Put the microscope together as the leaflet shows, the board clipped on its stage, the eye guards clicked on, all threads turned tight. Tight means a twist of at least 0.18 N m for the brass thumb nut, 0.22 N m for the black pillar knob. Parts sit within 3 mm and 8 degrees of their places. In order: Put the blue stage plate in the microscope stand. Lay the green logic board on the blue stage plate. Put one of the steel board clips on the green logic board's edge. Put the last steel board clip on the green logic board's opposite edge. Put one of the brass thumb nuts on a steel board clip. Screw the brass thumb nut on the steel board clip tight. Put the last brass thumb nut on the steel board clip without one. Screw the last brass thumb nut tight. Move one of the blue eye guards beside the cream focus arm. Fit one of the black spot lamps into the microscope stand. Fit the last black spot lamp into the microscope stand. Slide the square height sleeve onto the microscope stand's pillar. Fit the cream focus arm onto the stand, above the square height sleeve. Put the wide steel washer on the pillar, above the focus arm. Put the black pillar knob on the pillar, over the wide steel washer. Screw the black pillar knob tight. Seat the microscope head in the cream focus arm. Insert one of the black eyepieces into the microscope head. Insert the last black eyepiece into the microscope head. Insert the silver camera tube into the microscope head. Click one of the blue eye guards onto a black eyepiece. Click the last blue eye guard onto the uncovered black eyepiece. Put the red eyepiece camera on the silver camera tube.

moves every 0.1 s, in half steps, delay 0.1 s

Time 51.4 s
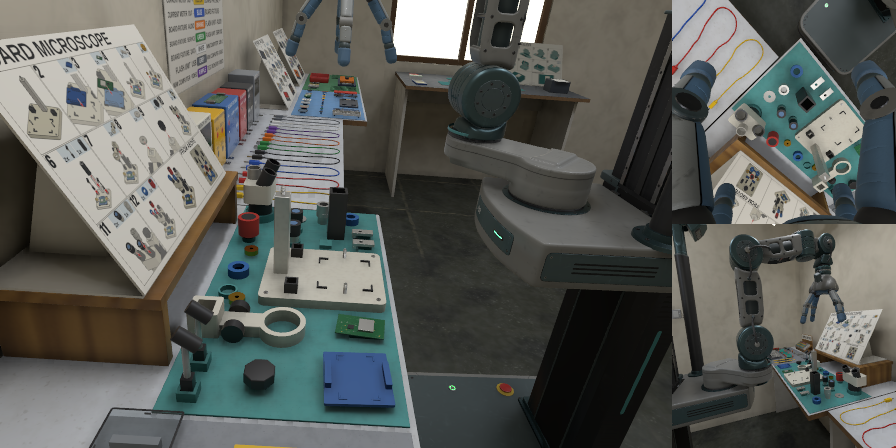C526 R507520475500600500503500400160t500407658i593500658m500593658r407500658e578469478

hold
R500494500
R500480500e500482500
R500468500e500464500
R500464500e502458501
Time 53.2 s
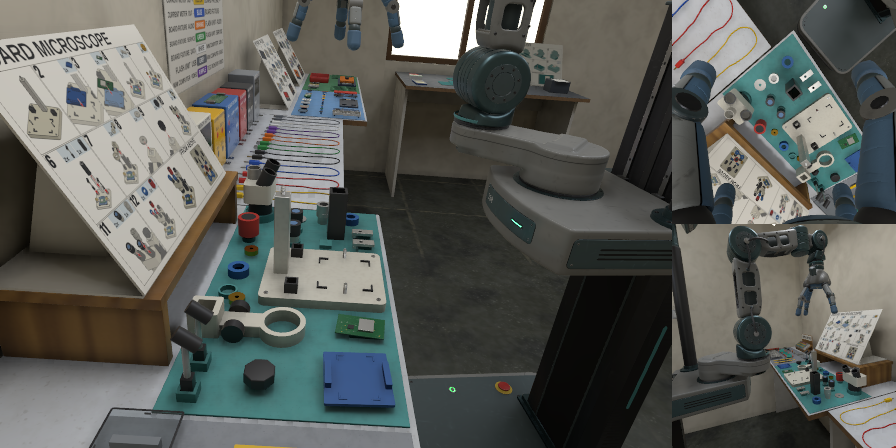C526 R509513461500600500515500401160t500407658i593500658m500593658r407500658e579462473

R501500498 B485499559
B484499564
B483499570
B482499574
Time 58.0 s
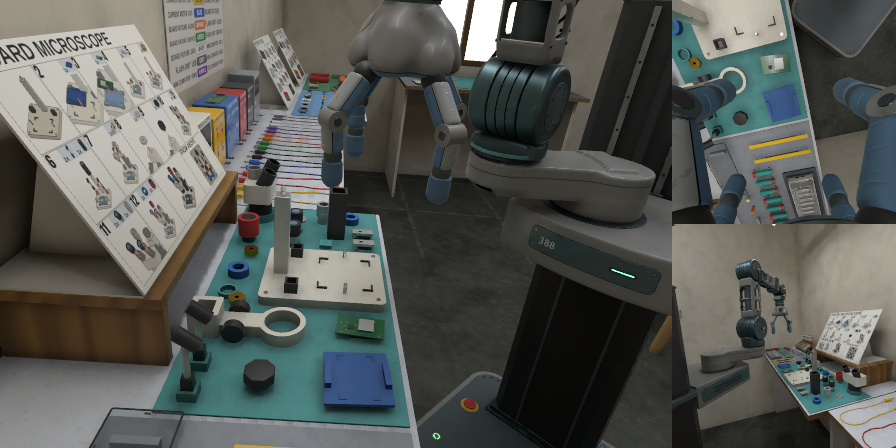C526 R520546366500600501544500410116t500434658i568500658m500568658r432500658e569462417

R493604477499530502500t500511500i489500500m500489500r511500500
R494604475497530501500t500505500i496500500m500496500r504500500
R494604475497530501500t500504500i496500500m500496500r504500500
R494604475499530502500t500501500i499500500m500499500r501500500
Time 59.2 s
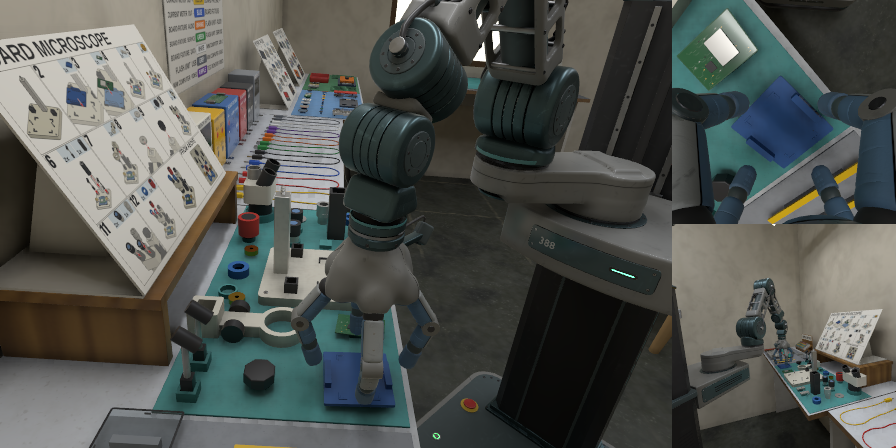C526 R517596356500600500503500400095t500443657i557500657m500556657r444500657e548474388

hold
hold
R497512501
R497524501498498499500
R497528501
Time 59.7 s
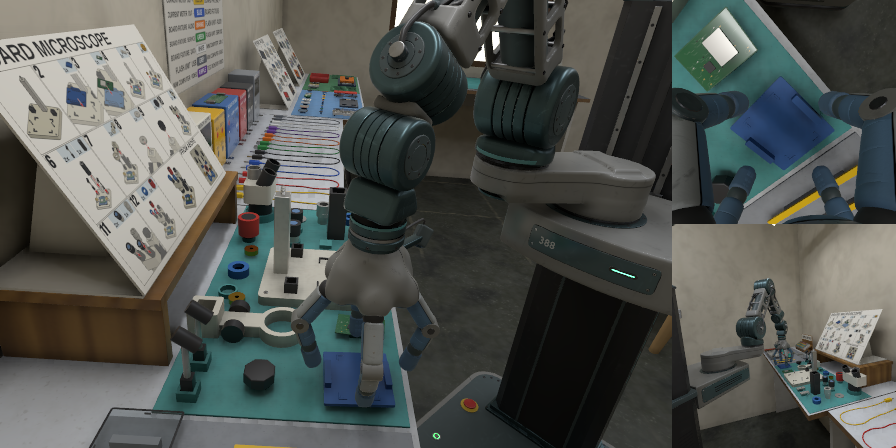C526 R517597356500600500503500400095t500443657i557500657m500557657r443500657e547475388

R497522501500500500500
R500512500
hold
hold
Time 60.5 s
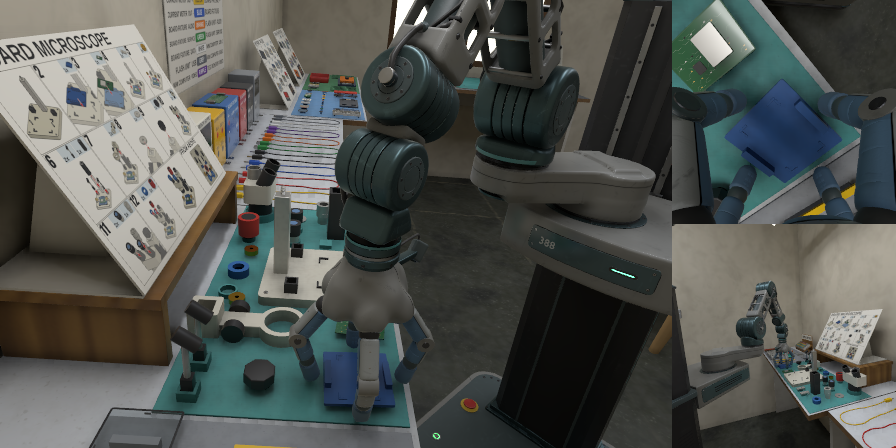C526 R517601356500600500503500400109t500434657i553500657m500562658r448500658e545477386

Ri494500500m500507500r506500500
Ri494500500m500506500r506500500
Ri495500500m500505500r506500500
Ri494500500r506500500
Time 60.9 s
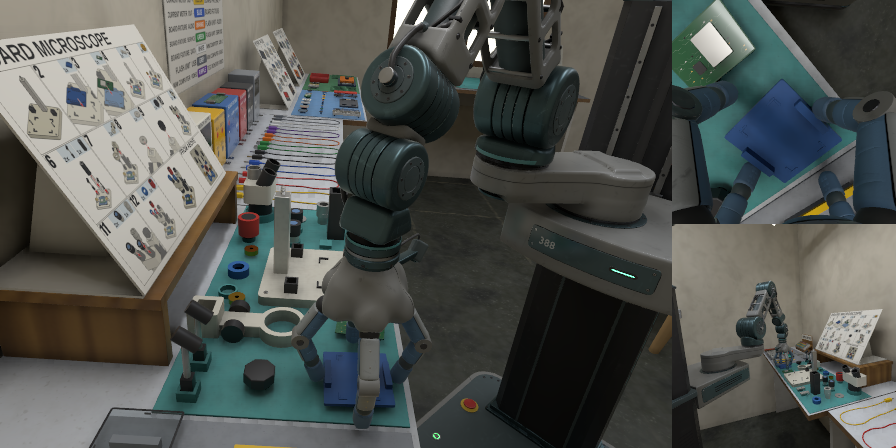C526 R517601356500600500503500400121t500430657i549500658m500570658r452500658e545477386

Rr507500499
Ri493500499r508500499
Ri492500499
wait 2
R500484504
R498468515
R499462541
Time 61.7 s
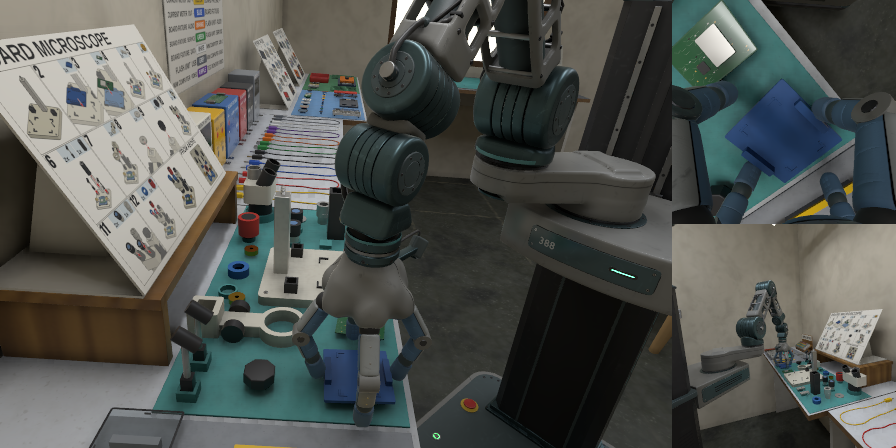C526 R517598357500600500503500400121t500430657i549500658m500570658r452500658e547475388

R497464568500502500500
R495472588
R493480595500502500500
R494486598501502498500
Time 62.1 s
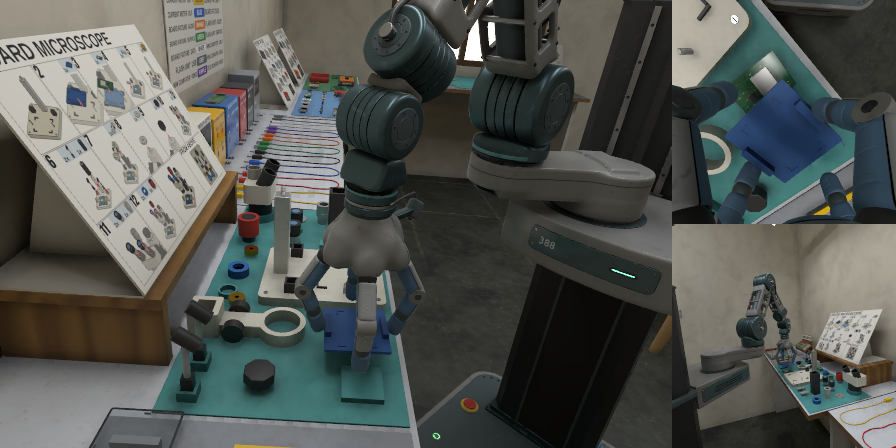C526 R516592377500600499502499400121t500430657i549500658m500570658r452500658e550469403

R495488599501502498500
R495490599
R495492599500504500500
R495498596e506496566
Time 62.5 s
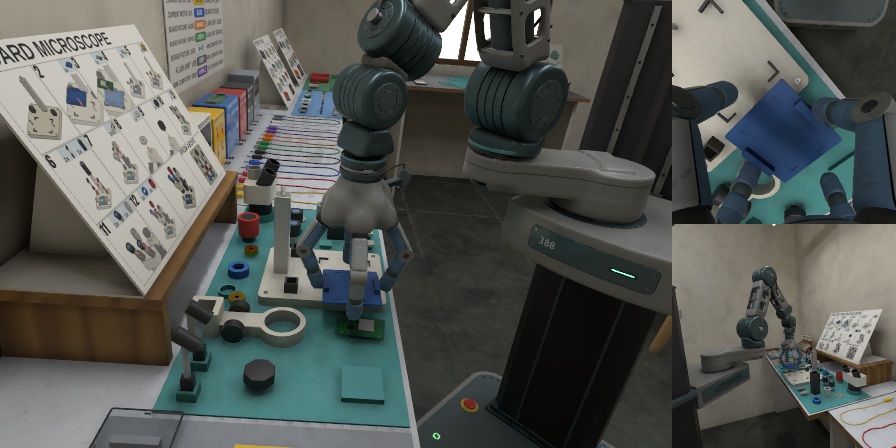C526 R515590395500600499501499400121t500430657i549500658m500570658r452500658e552466417

R495506592e501500558
R496516579503502499500e490506541
R497526556e481510524
R496528530e477512507
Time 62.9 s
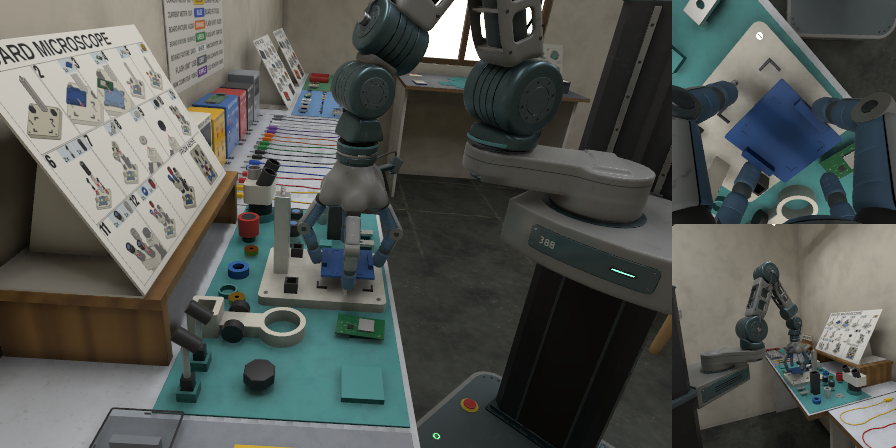C526 R514593412500600500499500400121t500430657i549500658m500570658r452500658e551467426

R499526513e479512500
R501516503e487506495
hold
hold
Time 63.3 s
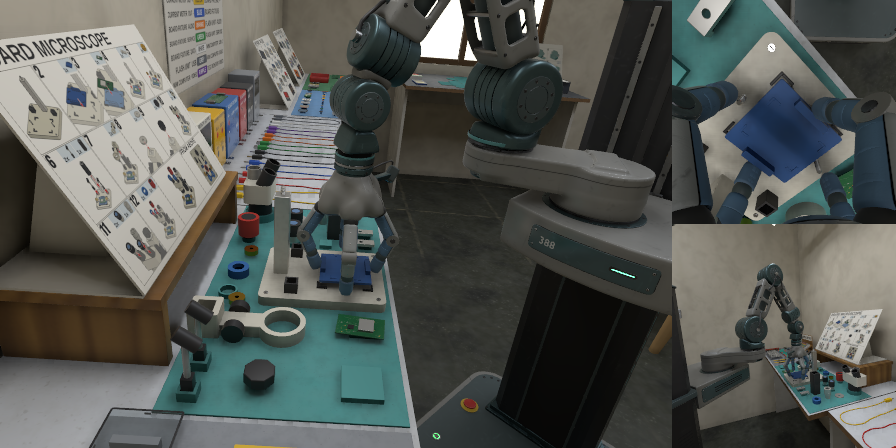C526 R514597414500600500499500400121t500430657i549500658m500570658r452500658e548469426

hold
R500502500
R499506502
R497508501
R498508499
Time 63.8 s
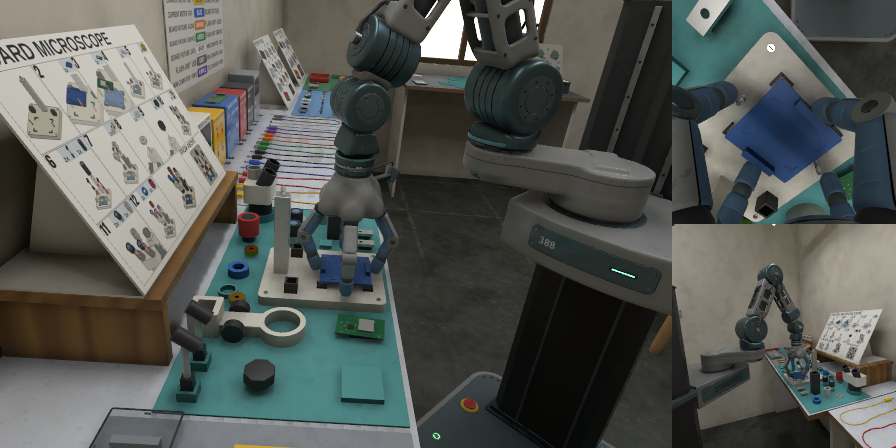C526 R514597414500600500499500400121t500430657i549500658m500570658r452500658e547469426

R501508498
R500508500
hold
Ri493500499
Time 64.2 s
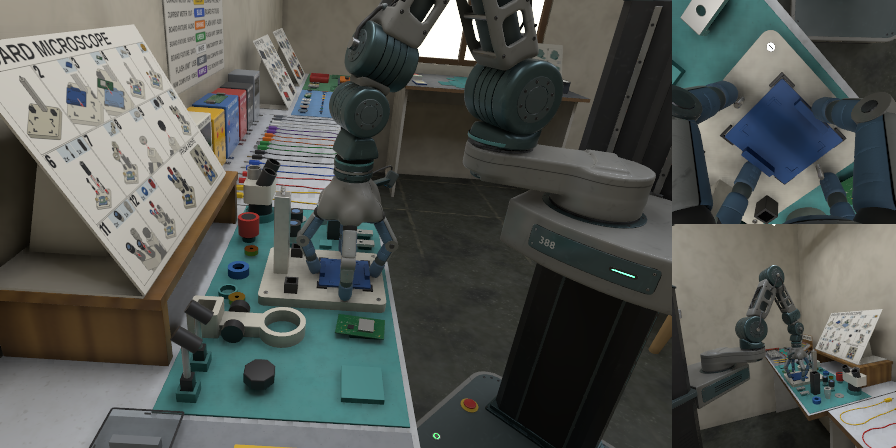C526 R514599414500600500499500400121t500430657i549500658m500570658r452500658e545470425

Rr505500499
Ri494500499
R500504500i496500500r504500500
Ri499500500r501500500
Rt500499500i501500500m500501500r499500500
Rt500496500i503500500m500504500r497500500
Rt500494500i505500500m500506500r494500500
R502502501t500496500i521500499r478500499
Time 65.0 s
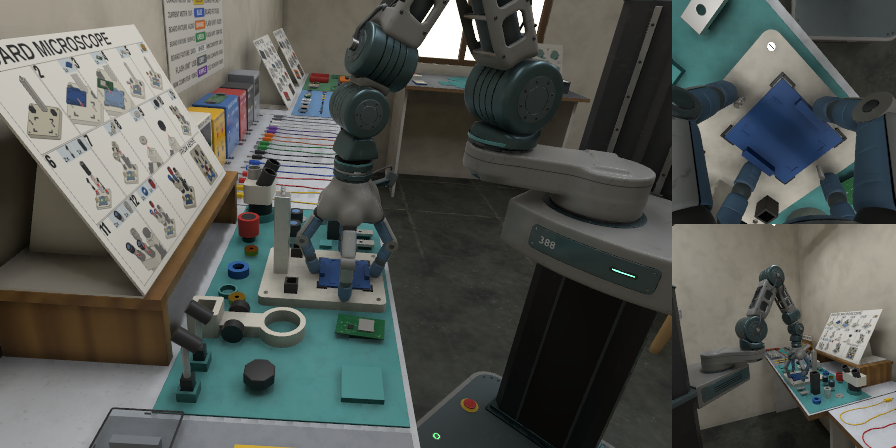C526 R514599414500600500499500400126t500428657i551500658m500572658r451500658e545470425

Rt500501500i526500499m500500499r471500499
Rt500505500i525500498m500495500r472500498
R500498500t500504500i508500499r485500498
R500486500i498500500r501500500
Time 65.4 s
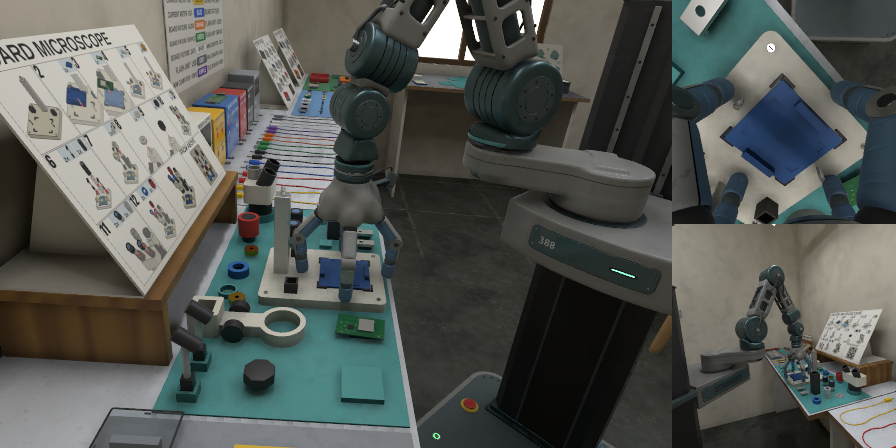C526 R514599414500600500499500400125t500428657i576500657m500572657r423500657e545470425

R500474500i494500501r507500501
R500474500r508500501
R500480500
R500488500
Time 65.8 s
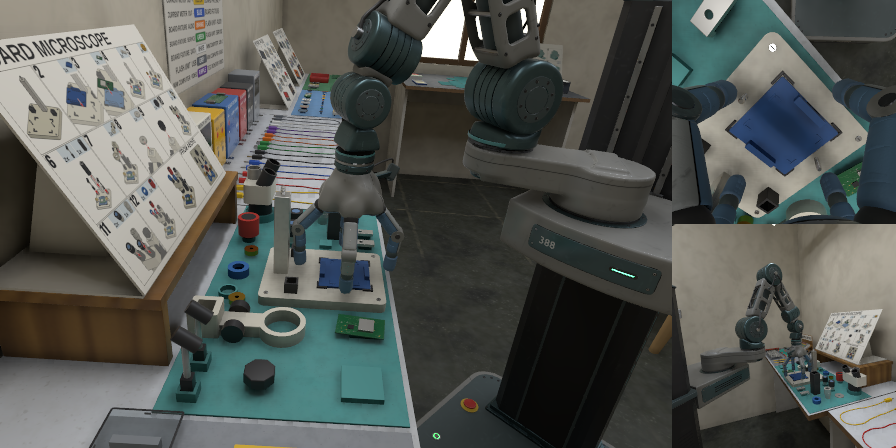C526 R514595414500600500499500400122t500429657i572500658m500571658r428500657e550468427

R500496500
hold
hold
R503492483499492502500t500506500i495500500m500495500r507500500
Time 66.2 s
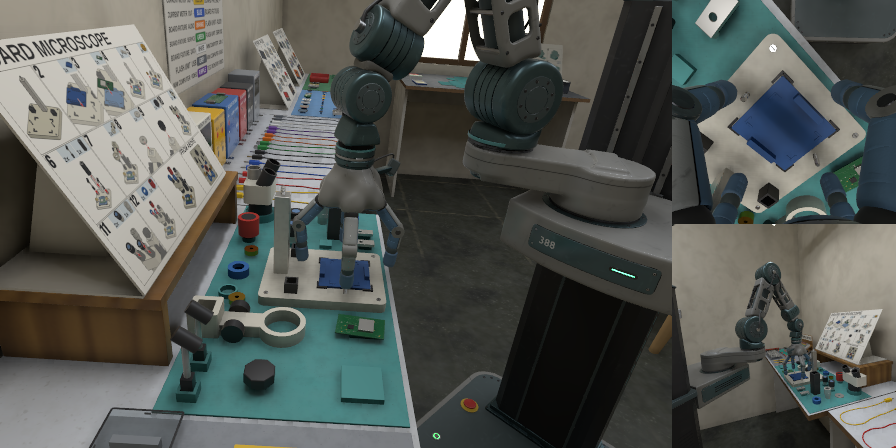C526 R514594414500600500499500400122t500429657i571500658m500571658r429500657e550468427

R506484462499480502500t500512500i489500500m500489500r513500500
R512486435500462500500t500512500i489500500m500489500r513500500
R514492416501448498500t500512500i489500500m500489500r512500500
R516496405500440500500t500512500i488500500m500488500r512500500
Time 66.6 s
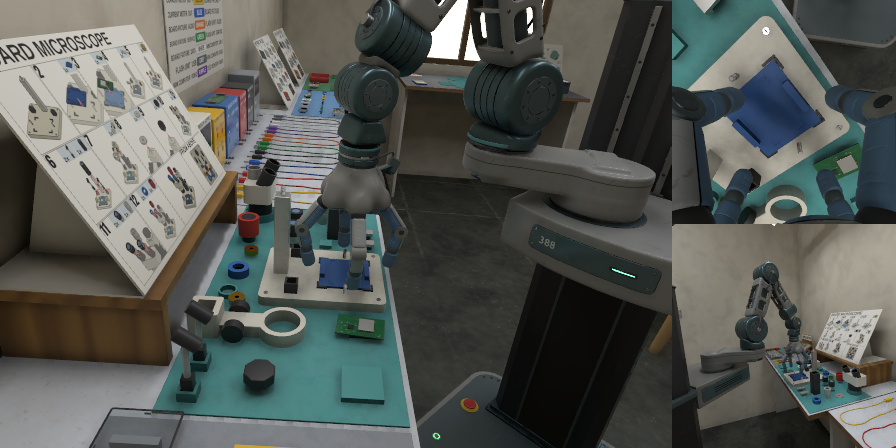C526 R516591404500600500519500402101t500441657i561500658m500561658r441500657e552467421

R516500405500440500500t500512500i488500500m500488500r512500500
R516508417500448500500t500512500i488500500m500488500r512500500
R513514434500460500500t500505500i488500500m500488500r510500500
R506522462498478499500t500505500i494500500m500494500r505500500
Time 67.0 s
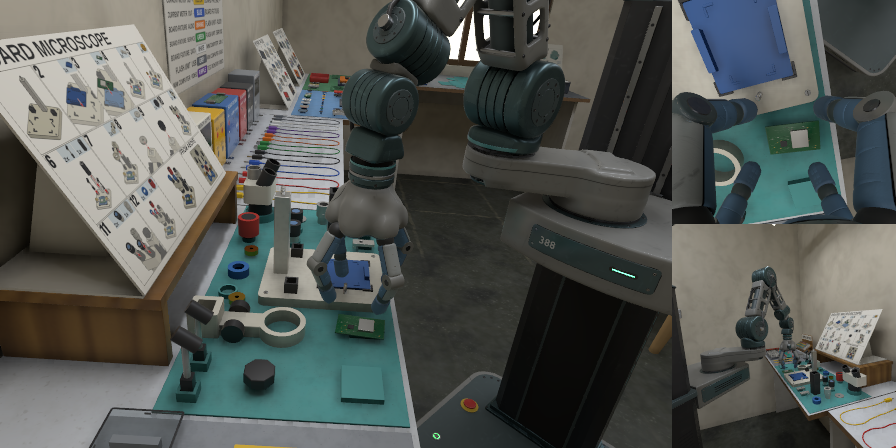C526 R519593384500600501559501419070t500457657i546500658m500545658r456500657e551468410

R502524485498492499500t500503500i494500500m500495500r504500500
R499516497t500509498i489500497m500489497r511500497
Rt500501500i498500499m500498499r501500500
Rm500501500
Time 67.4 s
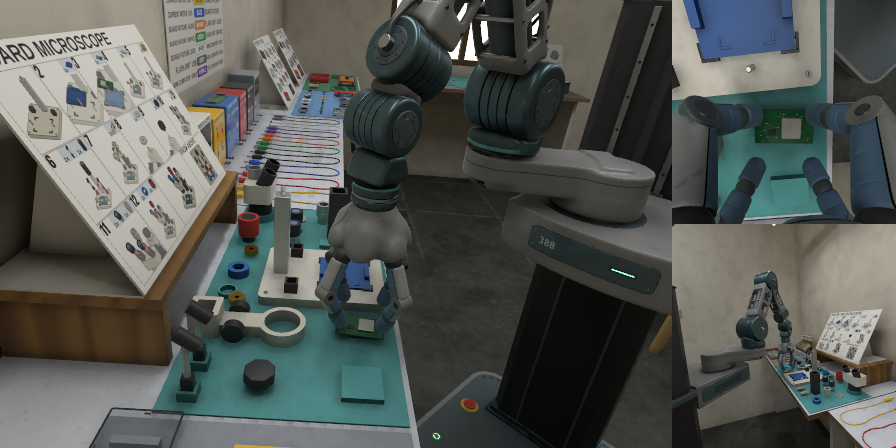C526 R519596382500600500562500421056t500463657i537500657m500537657r463500656e549470407

R499500502t500497501i503500501
Rm500502501r498500501
hold
R500506500
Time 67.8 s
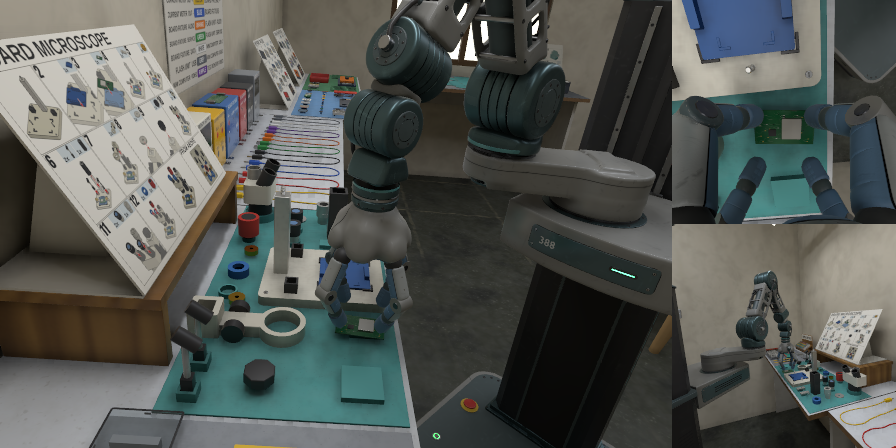C526 R519596382500600500562500421061t500460657i540500657m500540658r460500658e549470408

R502518501500502500500
R502526501
R502524501
R500516500
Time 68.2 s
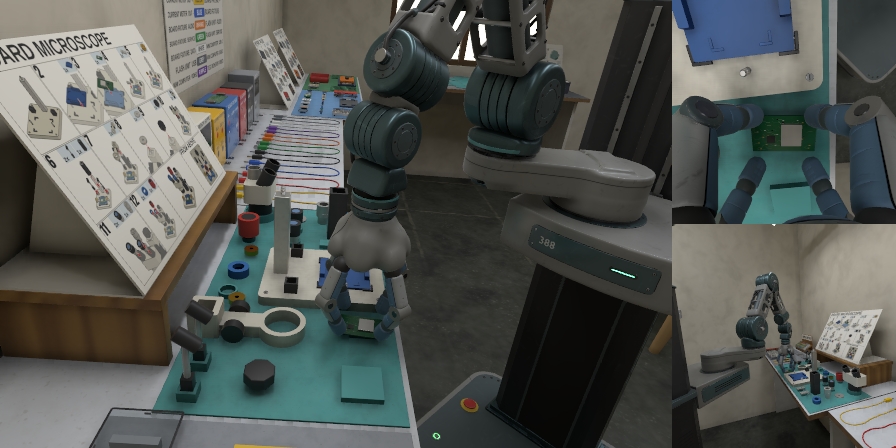C526 R520601382500600500561500421061t500460657i540500657m500540658r460500658e546472405

R500508500
hold
hold
hold
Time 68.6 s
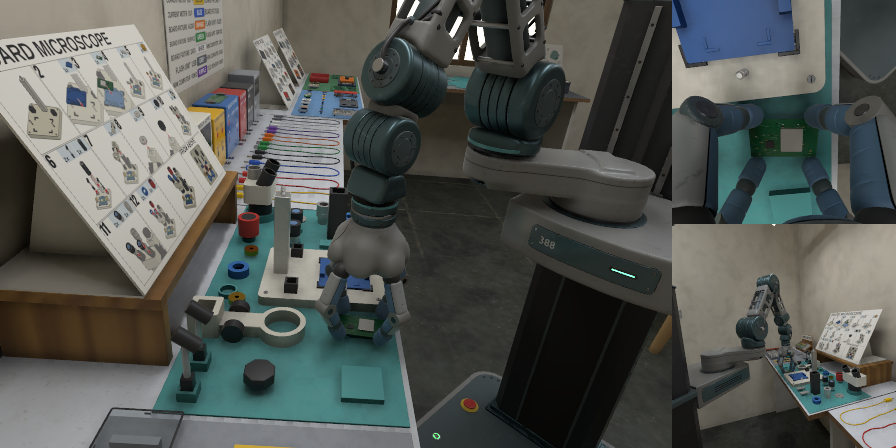C526 R520602382500600500561500421061t500460657i540500657m500540658r460500658e546473405

Rt500505500i495500500m500495500r506500500
hold
Rt500505500i495500500m500495500r506500500
Rt500505500i495500500m500494500r506500500
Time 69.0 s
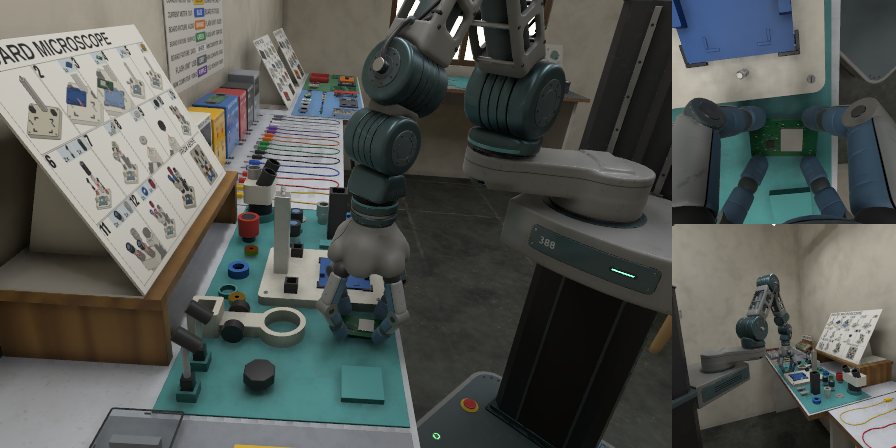C526 R520601382500600500561500421052t500465658i536500657m500536658r465500658e546473405

Rt500505500i495500500m500494500r506500500
R500502500t500505500i495500500m500494500r506500500
Rt500502499i498500499m500498499r503500499
Rt500505498i493500498m500493497r508500497
Rt500507497i491500497m500490496r510500496
Ri491500497
R500494500500504500500
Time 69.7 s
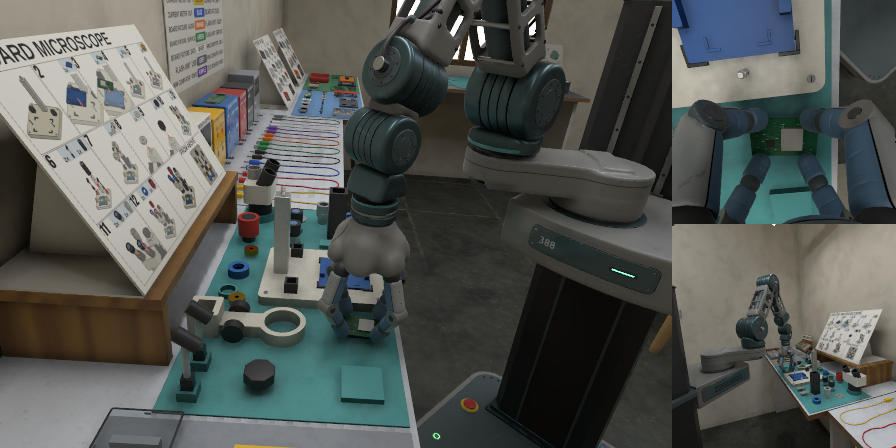C526 R519601382500600500561500421049t500466658i534500658m500534658r466500658e546473405

R501482503500508500500
R497472512500520500500
R495470525500536500500
R493474535500550500500
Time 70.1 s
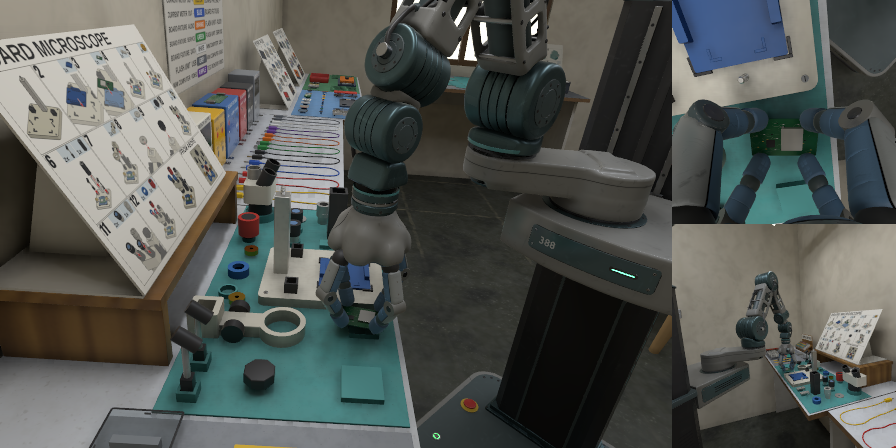C526 R519596386500600500544500410049t500466658i534500658m500534658r466500658e549470409

R493482540500554500500
R494488543500556500500
R492492542501556498500
R492494542501554498500
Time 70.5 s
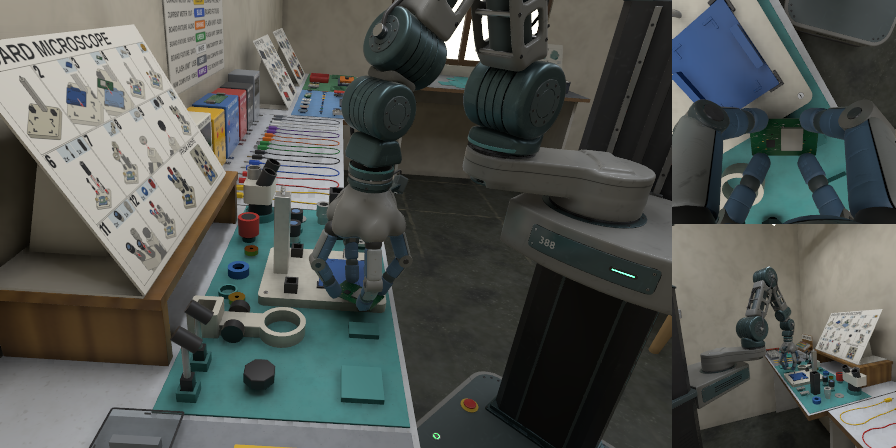C526 R518593394500600500509500400049t500466658i534500658m500534658r466500658e551468415

R492498542500554500500
R492498542500556500500
R494498543500556500500
R494500543500554500500
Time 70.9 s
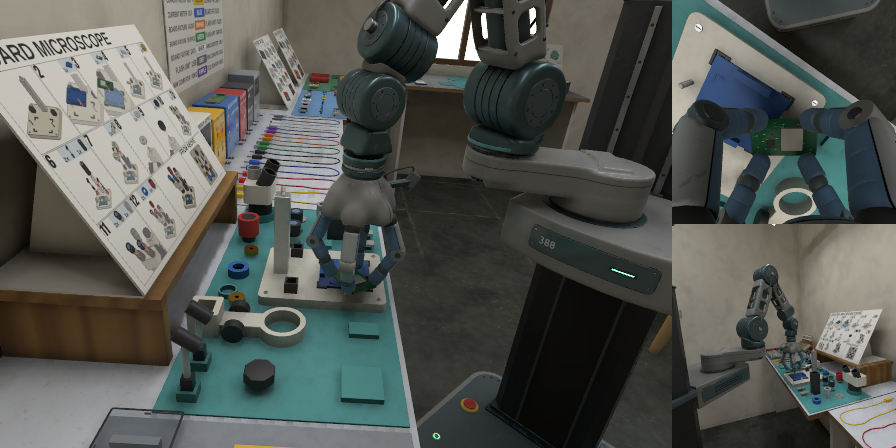C526 R516593404500600499463499407049t500466658i534500658m500534658r466500658e551467420

R494502543500554500500
R492504542500550500500
R492506537500544500500
R494510529500534500500
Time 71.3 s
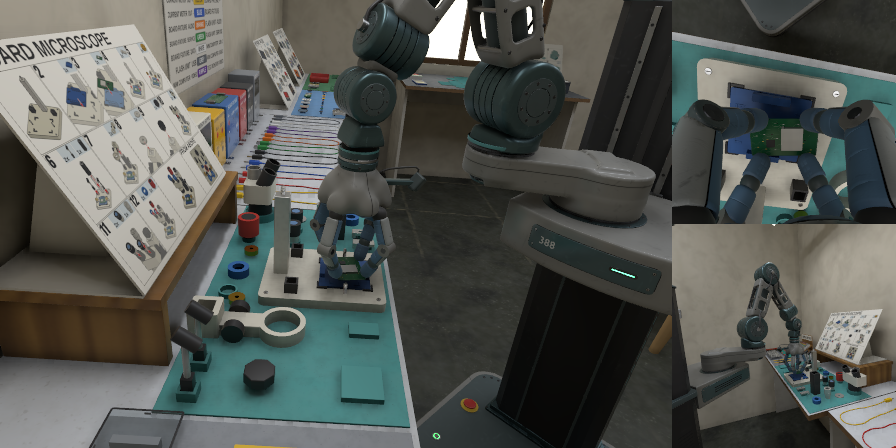C526 R514594412500600499433499425049t500466658i534500658m500534658r466500658e550467423

R498516520500520500500
R499516509503508499500
hold
R500502500500500500500
